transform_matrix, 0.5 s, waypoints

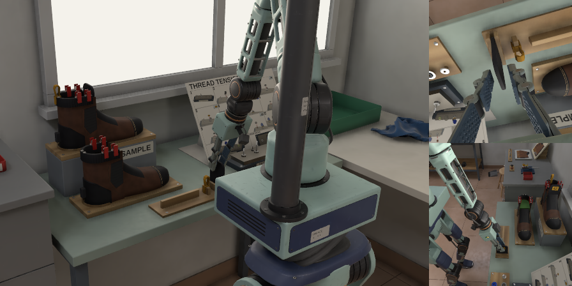R 471 -124 105, 37 1 -93, -5 100 0, 28. Base. Camera -682 748 757, 74 -55 -38, -58 -81 3
matrix: -0.926 -0.045 0.375 0.471 -0.043 0.999 0.014 -0.124 -0.375 -0.003 -0.927 0.105; gripper: 0.028
base: 0.000 0.000 0.000

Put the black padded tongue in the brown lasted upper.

matrix: -0.926 -0.044 0.375 0.471 -0.042 0.999 0.013 -0.124 -0.375 -0.004 -0.927 0.106; gripper: 0.002
